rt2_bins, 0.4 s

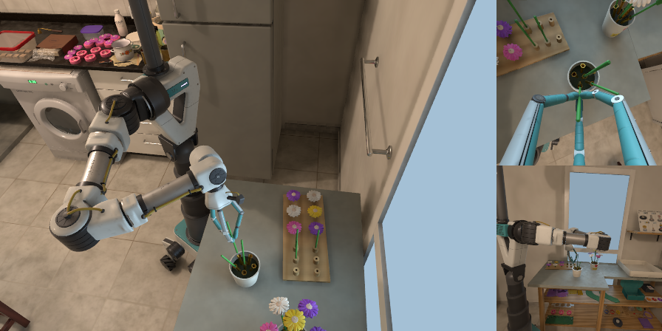R 451 -187 170, 31 -8 -95, -29 -96 -2, 2, tips 0 -7 199, 7 4 199, -6 4 199. Base. Camera 907 -568 1127, -47 50 -73, 76 65 -5

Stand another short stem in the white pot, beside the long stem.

0 131 128 121 130 129 128 255 128 128 128 128 128 128 128 128 128 128 128 128
